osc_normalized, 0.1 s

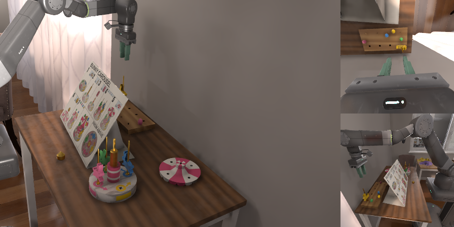R 723 195 1074, 0 0 -100, -6 100 0, 32. Base. Camera 10 -1172 1570, 53 72 -45, 83 -55 10

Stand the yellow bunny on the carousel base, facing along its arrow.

[0.021, 0.032, -0.117, -0.003, -0.004, -0.025, 0.38, 0.000, 0.000, 0.000]
